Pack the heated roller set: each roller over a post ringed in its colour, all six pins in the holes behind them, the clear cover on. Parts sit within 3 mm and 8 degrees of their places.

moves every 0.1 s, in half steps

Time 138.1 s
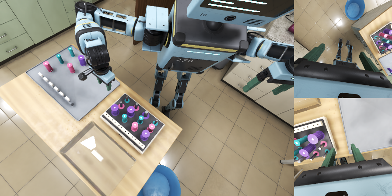C562 R469671353500600500422500563049e446627426 L622608320500600500400500501110e685590345

R412500564
R412500564
R413500565
R413500565501500501504e527498562
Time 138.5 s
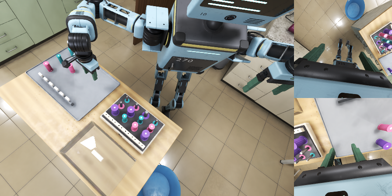C562 R450671367501600500422501563052e451625444 L622608320500600500400500501110e685590345

R412500564e524502551
R412500564e522502542
R412502564e520500536
R413510565e516500526
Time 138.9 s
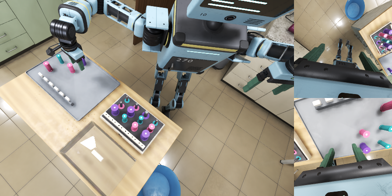C562 R431671382501600500422501563056e456626453 L622608320500600500400500501110e685590345

R415520564e513500520
R425538554e509506516
R441560543e504512507
R462568527e503514506
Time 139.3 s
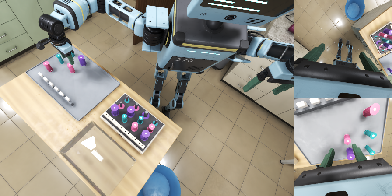C562 R415679394501600500422501563056e458627457 L622608320500600500400500501110e685590345

R484560512e500514500
R494538503
R500518500
hold
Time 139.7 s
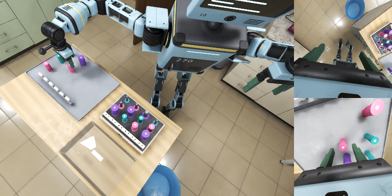C562 R413688395500600500422500563056e458629457 L622608320500600500400500501110e685590345

hold
hold
R500520500500500500496
R500542500500500500486
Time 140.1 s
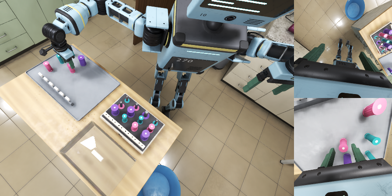C562 R413691395500600500422500563046e458629457 L622608320500600500400500501110e685590345

R499546499
R497538500
R500522500
hold
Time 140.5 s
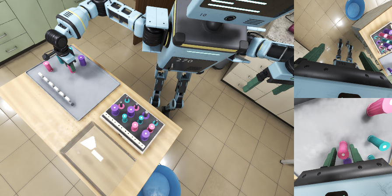C562 R413698395500600500422500563042e457630456 L622608320500600500400500501110e685590345

R500500500
R500500500500500500476
hold
hold
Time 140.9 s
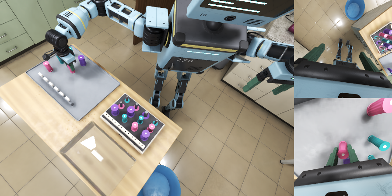C562 R413698395500600500422500563030e457630456 L622608320500600500400500501110e685590345

R500500500
R500496500
R500474500
R500446500e504494507
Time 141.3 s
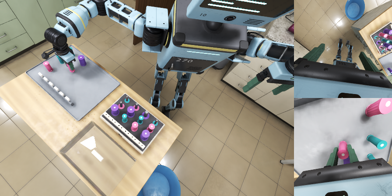C562 R413694395500600500422500563029e458630456 L622608320500600500400500501110e685590345

R500422500e504490507
R501406499e501482501
R513402491e500478497
R531410477e499482496
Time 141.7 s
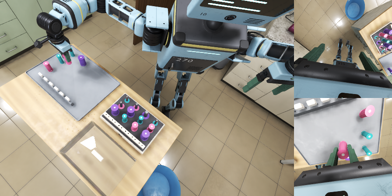C562 R415674394500600500422500563029e458627457 L622608320500600500400500501110e685590345

R556436460
R575462446
R584484437
R585494436e484502474
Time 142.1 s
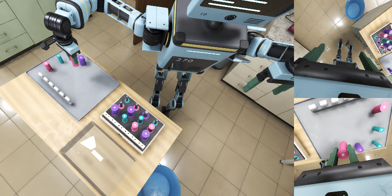C562 R430667382499600501422499563029e456624454 L622608320500600500400500501110e685590345

R587500435e480506467
R587500435e478504458
R588500436e476504449
R588500436
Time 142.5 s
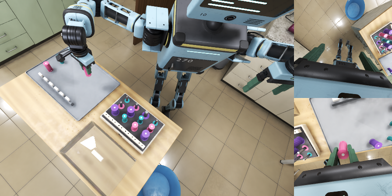C562 R449666368499600501422499563029e452625445 L622608320500600500400500501110e685590345

R588500436
R587502438
R585500436499500499500
R585500436
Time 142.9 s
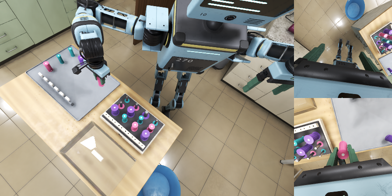C562 R468667354500600500422499563029e446626428 L622608320500600500400500501110e685590345

R588500436
R587502438
R582508439
R575514446
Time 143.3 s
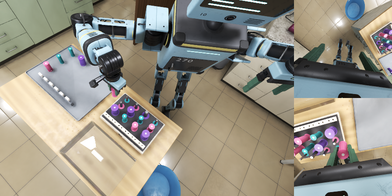C562 R486668340500600500422499563029e444629405 L622608320500600500400500501110e685590345

R554522459
R532528476
R513520491
R504506499
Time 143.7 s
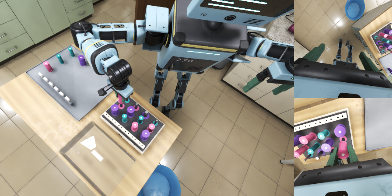C562 R492672336500600500422500563029e446632395 L622608320500600500400500501110e685590345

hold
hold
R500512500
R499526501
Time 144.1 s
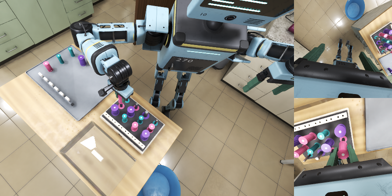C562 R492674336500600500422500563029e446633395 L622608320500600500400500501110e685590345

R499540501
R500546500
R500546500
R500544500
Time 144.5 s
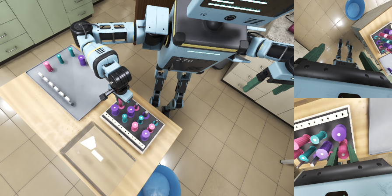C562 R492684336500600500422500563029e445634396 L622608320500600500400500501110e685590345

R500536500
R501528501
hold
R500504500
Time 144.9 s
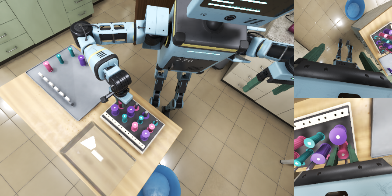C562 R492688336500600500422500563029e445635397 L622608320500600500400500501110e685590345

hold
hold
R500500500500500500510
R500500500500500500509
hold
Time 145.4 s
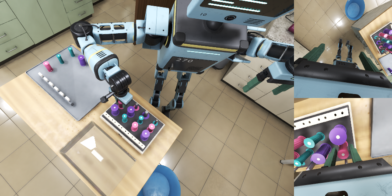C562 R492688336500600500422500563039e445635397 L622608320500600500400500501110e685590345

hold
R500486500
R500462500
R494438505
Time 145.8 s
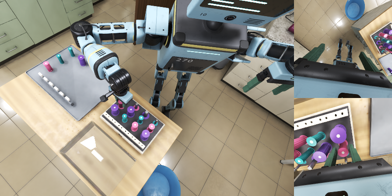C562 R492686336500600500422500563038e445634397 L622608320500600500400500501110e685590345

R482422513
R462432529
R437458547
R419482560e495476605
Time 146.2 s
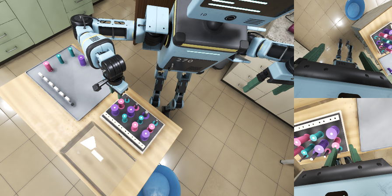C562 R484671342500600500422500563038e444629406 L622608320500600500400500501110e685590345

R415494564
R415500564500500500503
R415502564
R415500564e523490590
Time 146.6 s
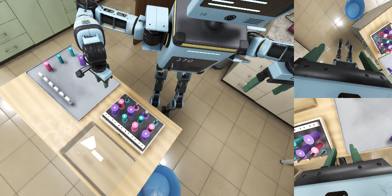C562 R466671356500600500422500563041e447625430 L622608320500600500400500501110e685590345

R415500564
R413500562500500500504
R413500562
R415500564e527496554
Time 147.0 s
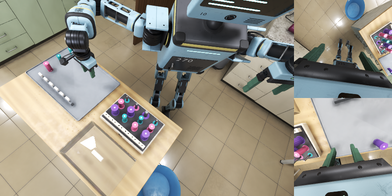C562 R447670370501600500422501563045e452623446 L622608320500600500400500501110e685590345

R415500564e525500545
R415500564501500501504e521502538
R415500564e517502531
R415500564
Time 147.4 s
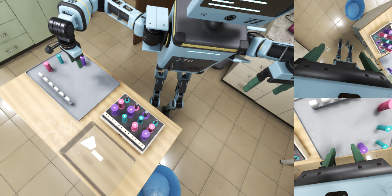C562 R429671384501600500422501563049e457623455 L622608320500600500400500501110e685590345

R416502563
R415502561
R413502562
R415510564e497506497
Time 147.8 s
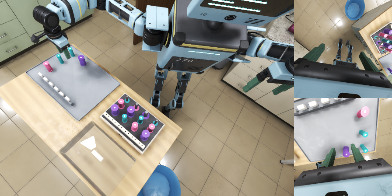C562 R410671398501600500422501563049e459623457 L622608320500600500400500501110e685590345

R418522561e493514493
R428540552
R444560540
R465566524
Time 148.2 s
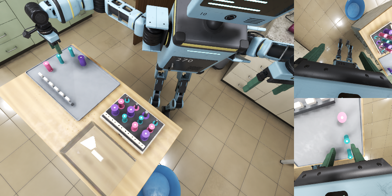C562 R395679410501600500422501563049e457626455 L622608320500600500400500501110e685590345

R484558509
R496538501
R500516500
hold
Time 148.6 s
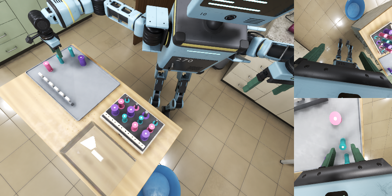C562 R393688411501600500422500563049e456628454 L622608320500600500400500501110e685590345

hold
hold
R499522499500500500497
R499542499500500500487
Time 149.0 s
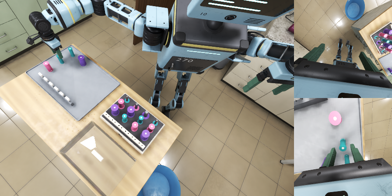C562 R393691411500600500422500563039e456629454 L622608320500600500400500501110e685590345

R499548499
R500540500
R500522500
R500506500
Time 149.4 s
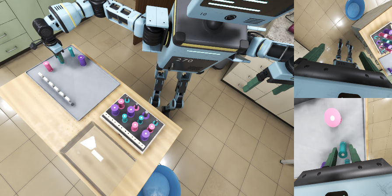C562 R393698411500600500422500563036e456631453 L622608320500600500400500501110e685590345

hold
R500500500500500500476
hold
hold
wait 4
